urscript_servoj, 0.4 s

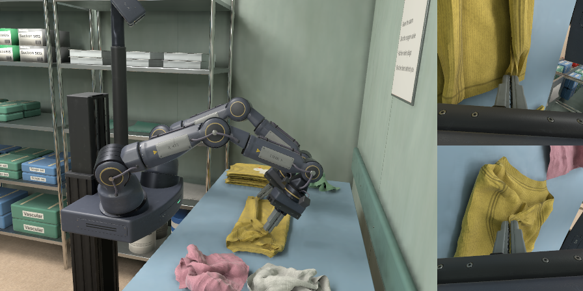R joints -22 77 -32 40 5 102 71, 550 -111 889, -49 -20 -85, -74 -41 53, 2. L joints -4 65 -11 60 -8 98 -86, 476 207 867, -67 0 -74, -74 0 67, 2. Torso joints 513. Base. Camera 664 -1173 1409, -25 94 -24, 96 27 3
servoj([-0.3896, 1.3381, -0.5562, 0.6929, 0.0834, 1.7857, 1.2433]) # right
rq_move(249) # right
servoj([-0.0686, 1.1272, -0.2006, 1.0422, -0.1380, 1.7154, -1.4934]) # left
rq_move(251) # left
set_torso([0.513])
set_base([0.000, 0.000, 0.0000])

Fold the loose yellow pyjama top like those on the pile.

servoj([-0.3633, 1.3755, -0.5509, 0.6254, 0.0886, 1.8302, 1.2459]) # right
rq_move(244) # right
servoj([-0.0589, 1.1863, -0.1972, 0.9219, -0.1401, 1.8035, -1.5076]) # left
rq_move(252) # left
